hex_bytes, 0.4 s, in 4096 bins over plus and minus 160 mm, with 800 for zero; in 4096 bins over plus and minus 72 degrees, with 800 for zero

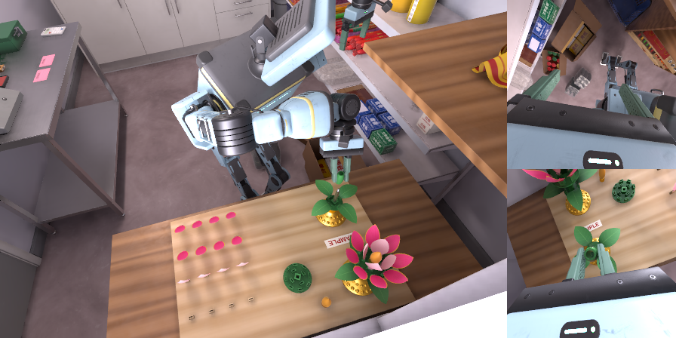R 210 677 452, 3 84 -55, -100 0 -5, 23. L 331 549 975, 0 100 0, -76 0 -65, 110. Base. Camera 890, -6 81 59, 100 7 0

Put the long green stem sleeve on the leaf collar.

81F7F88E5800800800CEA800800800800800800000800800800
